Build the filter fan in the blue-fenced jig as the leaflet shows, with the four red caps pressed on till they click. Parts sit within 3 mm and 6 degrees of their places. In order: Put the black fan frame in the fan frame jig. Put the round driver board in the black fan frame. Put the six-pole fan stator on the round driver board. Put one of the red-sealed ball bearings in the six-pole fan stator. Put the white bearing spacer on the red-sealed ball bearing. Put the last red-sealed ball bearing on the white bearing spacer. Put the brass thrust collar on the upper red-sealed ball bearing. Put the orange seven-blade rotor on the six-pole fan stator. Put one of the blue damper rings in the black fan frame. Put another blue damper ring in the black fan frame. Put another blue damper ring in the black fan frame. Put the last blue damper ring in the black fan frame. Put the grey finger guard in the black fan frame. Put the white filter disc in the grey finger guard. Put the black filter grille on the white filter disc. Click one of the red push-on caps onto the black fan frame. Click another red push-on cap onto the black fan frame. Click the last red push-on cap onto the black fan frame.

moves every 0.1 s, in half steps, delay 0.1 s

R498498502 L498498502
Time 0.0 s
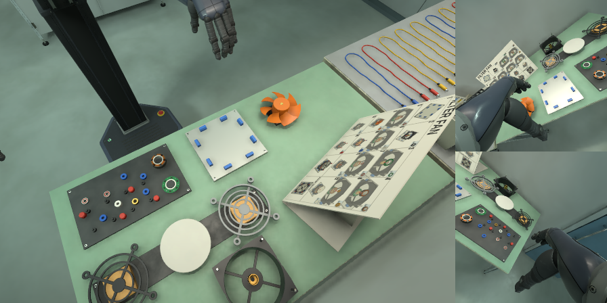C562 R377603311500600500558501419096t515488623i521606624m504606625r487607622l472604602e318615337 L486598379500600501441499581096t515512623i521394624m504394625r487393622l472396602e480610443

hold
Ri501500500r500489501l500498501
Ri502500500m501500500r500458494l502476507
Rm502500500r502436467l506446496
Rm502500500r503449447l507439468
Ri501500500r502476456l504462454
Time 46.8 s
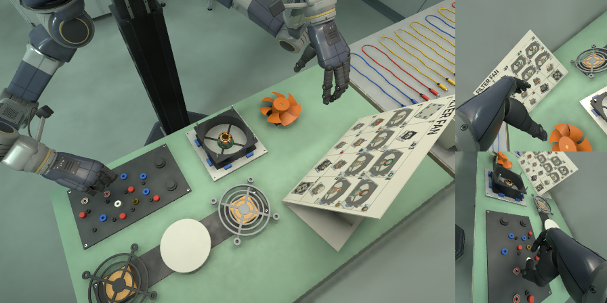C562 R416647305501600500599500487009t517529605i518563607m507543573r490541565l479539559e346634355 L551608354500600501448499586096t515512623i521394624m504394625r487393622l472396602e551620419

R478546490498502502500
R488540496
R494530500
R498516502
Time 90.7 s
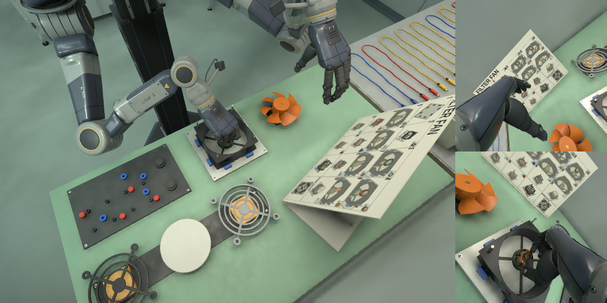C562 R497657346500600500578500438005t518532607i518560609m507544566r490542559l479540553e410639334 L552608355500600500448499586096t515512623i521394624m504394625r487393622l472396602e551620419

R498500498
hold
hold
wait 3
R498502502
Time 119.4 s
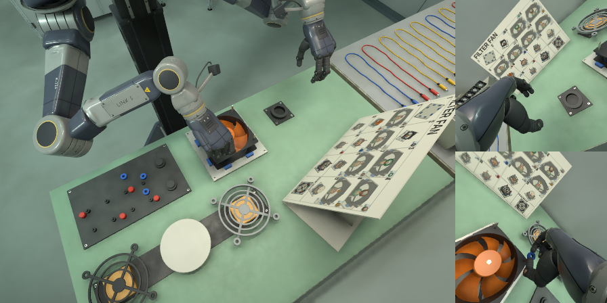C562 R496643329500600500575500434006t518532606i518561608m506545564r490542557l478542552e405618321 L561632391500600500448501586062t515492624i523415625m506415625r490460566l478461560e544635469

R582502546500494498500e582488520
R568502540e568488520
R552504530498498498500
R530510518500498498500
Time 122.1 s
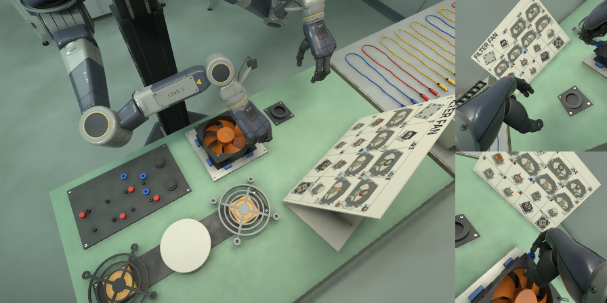C562 R519652341501600500578499438006t518532606i518561608m506545564r490542557l478542552e426618327 L561632391500600500448501586062t515492624i523415625m506415625r490460566l478461560e544635469

R496522500t499502499i501496498
R498510502500500500500t500501500i500499499
Rt500499500i500501500
R498500500t500497500i499502500
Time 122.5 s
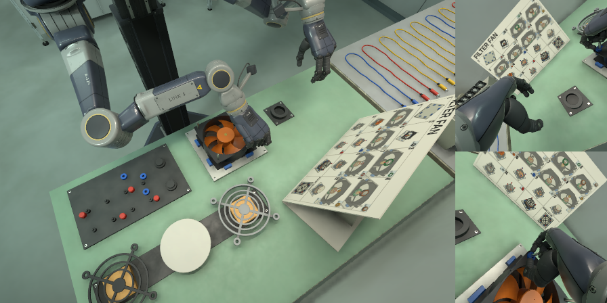C562 R519656341501600500578499438006t518532606i518561608m506545564r490542557l478542552e425621328 L561632391500600500448501586062t515492624i523415625m506415625r490460566l478461560e544635469

Rt500496501i499503500
Rt500496501i500503500
Rt500499500i500503500m500500502r500499502l500499501
R496498502m500499505r500499504l500500503
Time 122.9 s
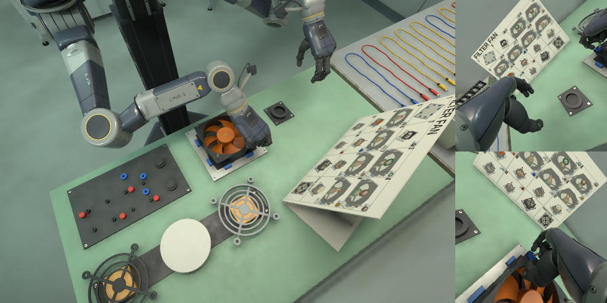C562 R519656341500600500578500438012t518527607i517565608m506545564r490542557l478542552e425621328 L561632391500600500448501586062t515492624i523415625m506415625r490460566l478461560e544635469

Ri500501499m500499507l501498505
Rm500500503l500499503 L498498500
Rm500500503r500500502
Rm500500503r500500502l500500501
hold
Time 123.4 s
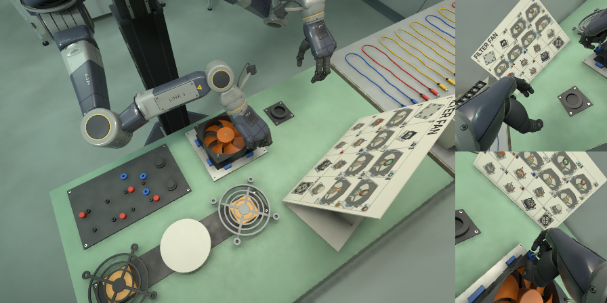C562 R519656341501600500578500438012t518528607i518566608m506544570r490541561l478540557e425621328 L561632390500600500448501586062t515492624i523415625m506415625r490460566l478461560e544635469

R498496500m500500501r500500502
R498484500l501500501e504486496
R496470500e504478492
R488464500m500500501r500499501
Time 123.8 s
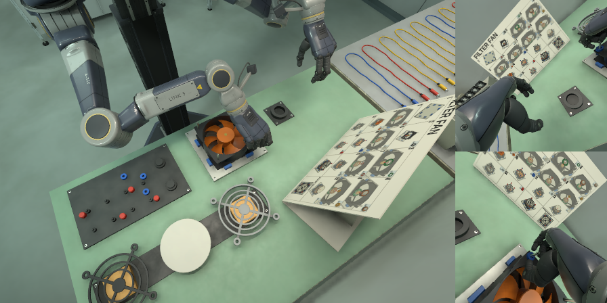C562 R519654341500600500578500438012t518528606i518566607m506543573r490541564l478540558e426620328 L561632390500600500448501586062t515492624i523415625m506415625r490460566l478461560e544635469

R478462496i500499500r500499501l500499501
R456466488r500500501
R432474484500498500500m500500501r500500501
R412480480l500500501e426506480
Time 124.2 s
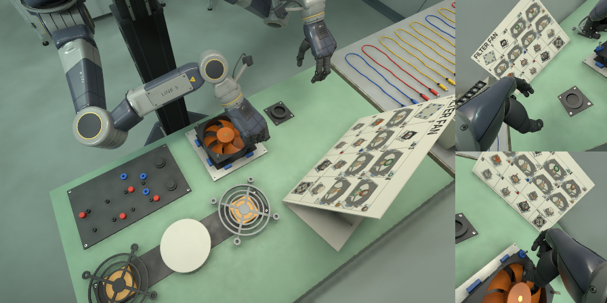C562 R514647340501600500578499438011t518528606i518566608m506543574r490540565l479539559e422617325 L561632391500600500448501586062t515492624i523415625m506415625r490460566l478461560e544635469

R402484476e412508482
R398490474500498502500e404514488
R398494474500496502500e402516498
R398496476e398518506
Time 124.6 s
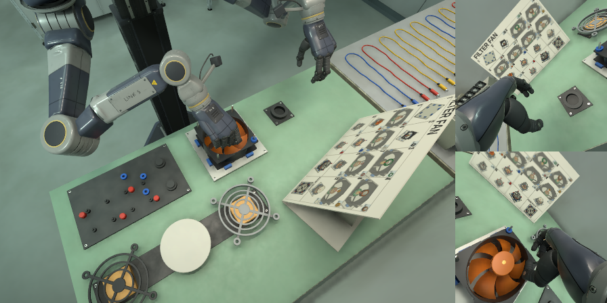C562 R493643334501600500579499439011t518528606i518565608m506543574r490540566l478539560e403620322 L561632390500600500448501586062t515492624i523415625m506415625r490460566l478461560e544635469

R398496476e394516514
R396498476502498502500
R398500474500496502500
R398502474
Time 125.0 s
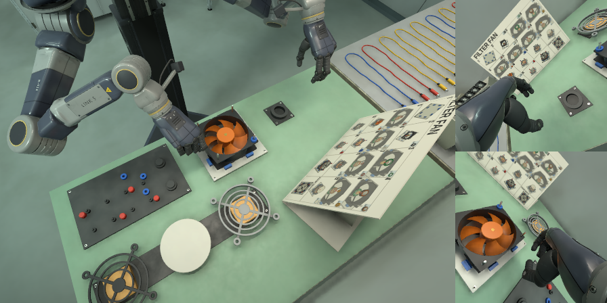C562 R471643329501600500580499440011t518528606i518565608m506543574r490540566l478539560e380624325 L561632390500600500448501586062t515492624i523415625m506415625r490460566l478461560e544635469

R398504474500498500500e398520562
R400508474502496500500e404516570
R400512476e414518580
R404516478500498502500
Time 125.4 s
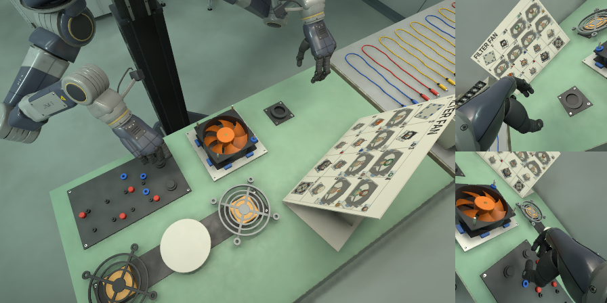C562 R448644323501600500582499442011t518528606i518565608m506543574r490540566l478539560e357629339 L561632390500600500448501586062t515492624i523415625m506415625r490460566l478461560e544635469

R410520478
R422526480500498502500
R436532484
R452536490
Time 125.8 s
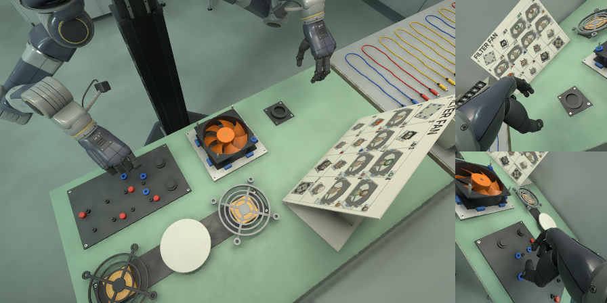C562 R429649318500600500583500444011t518528606i518565608m506543574r490540566l478539560e344634358 L561632390500600500448501586062t515492624i523415625m506415625r490460566l478461560e544635469

R464540492
R478538496e496514536
R490530500
R496516500
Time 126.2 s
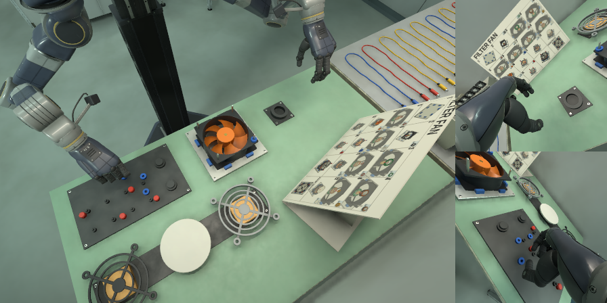C562 R421657316500600500583500444011t518528606i518565608m506543574r490540566l478539560e341639370 L561632390500600500448501586062t515492624i523415625m506415625r490460566l478461560e544635469

R498504500500498500500
hold
hold
hold
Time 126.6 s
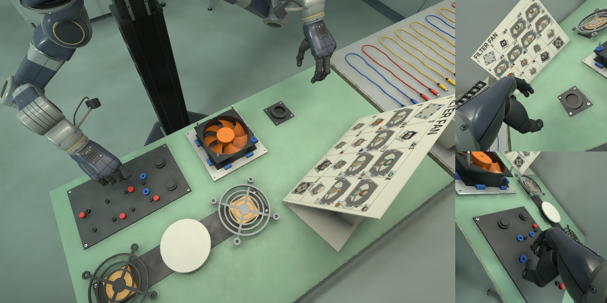C562 R420659315500600500583500445011t518528606i518565608m506543574r490540566l478539560e342640371 L561632390500600500448501586062t515492624i523415625m506415625r490460566l478461560e544635469

hold
R500500502
R500500504
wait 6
R500518500
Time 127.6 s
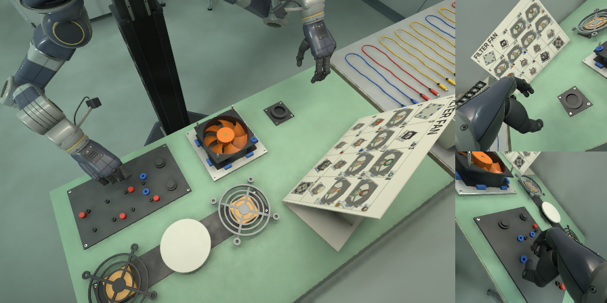C562 R420659316500600500583500445011t518528606i518565608m506543574r490540566l478539560e342640371 L561632390500600500448501586062t515492624i523415625m506415625r490460566l478461560e544635469

R500536500
R498540502
R498536502
R500524500
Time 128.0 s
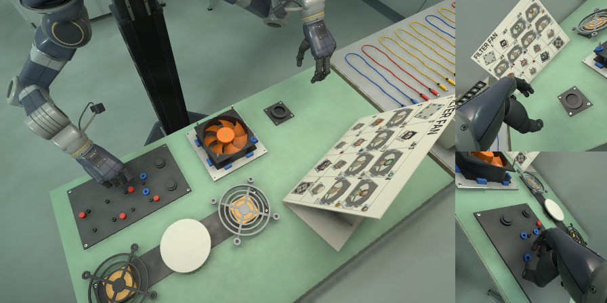C562 R420666316500600500583500445011t518528606i518565608m506543574r490540566l478539560e343643375 L561632390500600500448501586062t515492624i523415625m506415625r490460566l478461560e544635469

R500510502t500504500i500496500
R498502502t500505500
R498500502i501495500
Ri501495500
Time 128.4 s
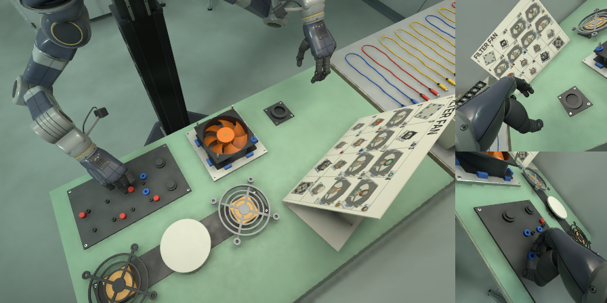C562 R420669316500600500583500445007t518531607i518563608m506543574r490540566l478539560e344644377 L561632390500600500448501586062t515492624i523415625m506415625r490460566l478461560e544635469

Rt500499499i500498499l501500499
Rt500501498i500497498m500500497r500500497l501500497
hold
Rt501504499i501496499m500500497r500500497
